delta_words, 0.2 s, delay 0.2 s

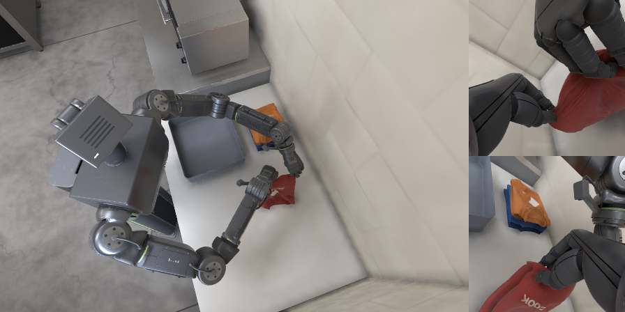R 81 1041 349, 9 99 5, 42 -8 91, 3, tips 11 26 105, 17 43 106, 2 42 105, -11 40 103, -23 40 92. L 192 1042 362, 23 97 -13, -31 20 93, 0, tips 11 -32 105, 16 -44 106, 2 -44 106, -11 -38 102, -23 -40 91. Base. Camera 1208, -5 92 40, 100 5 0

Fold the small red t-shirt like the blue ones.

R left 7 near 69 cw 5 close 3t504527489i499486494m502492496r501498499l499500500 L left 5 up 1 near 78 cw 6t504473487i500515494m502508496r500500500 B503517542
